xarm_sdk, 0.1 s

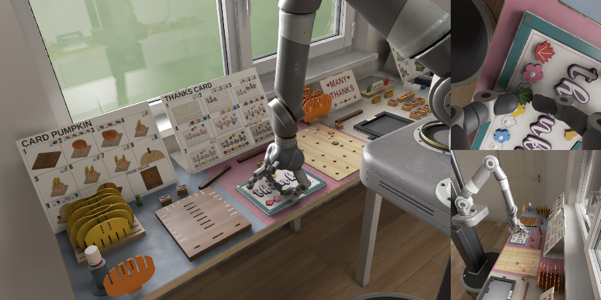R 424 161 26, 4 2 -100, 90 43 4, 16, tips 0 -22 158, 30 105 171, 0 17 160, -30 106 170. Base. Camera -277 681 701, 78 -37 -51, -48 -87 -10
arm.set_servo_cartesian([424.2, 161.2, 26.3, 177.5, -0.2, 115.4])
arm.set_gripper_position(88)
arm.move_thumb(0.0, -21.5, 158.0)
arm.move_index(30.3, 105.2, 170.7)
arm.move_middle(0.0, 17.5, 160.2)
arm.move_ring(-30.3, 105.7, 170.5)
base.move(0.0, 0.0, 0.0)

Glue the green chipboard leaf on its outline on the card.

arm.set_servo_cartesian([424.3, 161.4, 24.2, 177.5, -0.2, 115.3])
arm.set_gripper_position(6)
arm.move_thumb(0.0, -18.7, 156.8)
arm.move_index(30.3, 106.2, 170.7)
arm.move_middle(0.0, 13.5, 159.2)
arm.move_ring(-30.3, 105.8, 170.4)
base.move(0.2, 0.0, 0.0)
